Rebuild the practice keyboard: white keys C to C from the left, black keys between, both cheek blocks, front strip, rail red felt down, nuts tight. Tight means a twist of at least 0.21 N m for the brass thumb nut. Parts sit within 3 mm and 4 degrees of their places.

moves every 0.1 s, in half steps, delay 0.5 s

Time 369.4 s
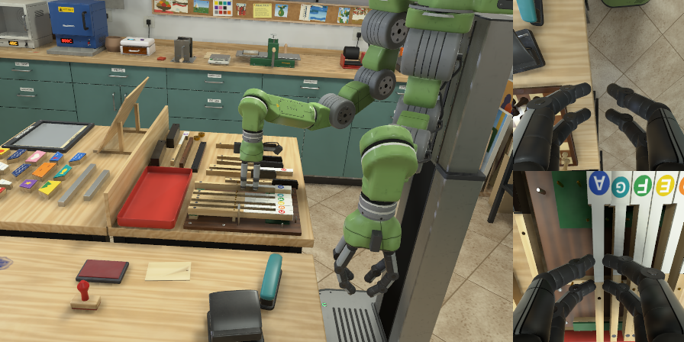C527 R500653533499600500499500400007t519490646i518512646m482512646r482489646e566603571 L551627396500600500599500489018t519517647i518483646m482483646r482517646e584587462

hold
hold
Rt500512495i500481492m500483492r500517492
Rt500504499i500493498m500494498r500506498
Rt500499500i500501500m500501500r500499500
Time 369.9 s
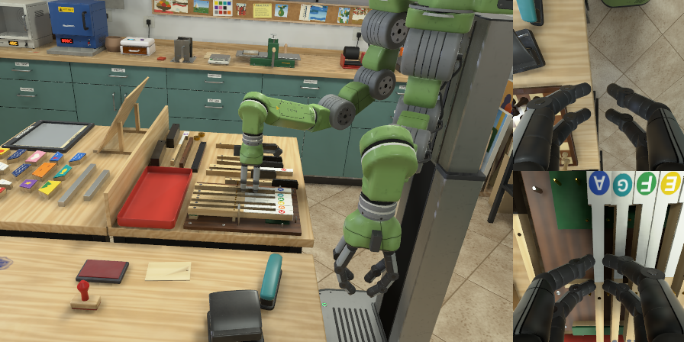C527 R500655533499600500499500400007t519490646i518512646m482512646r482489646e566604571 L551627396500600500599500489018t519517647i518483646m482483646r482517646e584587462

Rt500499500i500501500m500501500r500499500
Rt500499500i500502500m500502500r500499500
Rt500498499i500502499m500502499r500498499
Rt500497499i500503499m500503499r500497499
Rm500502500
Rt500498500i500502500r500498500
R503494501i500501501r500499501
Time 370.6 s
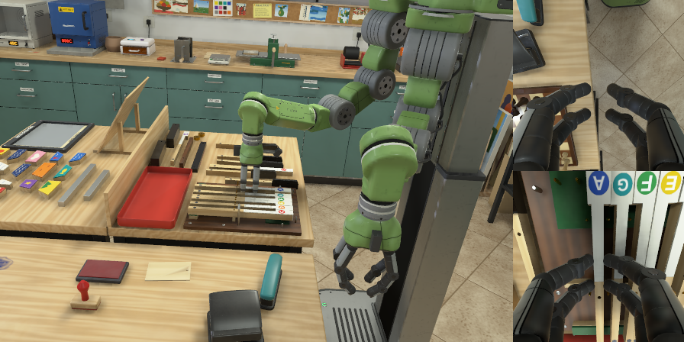C527 R500655533499600500499500400011t519487647i518514646m482514646r482487646e566604571 L551627396500600500599500489018t519517647i518483646m482483646r482517646e584587462

R503488501
R503478501
R501468504t500499500r500499500
R501448504m500501500
R503434503
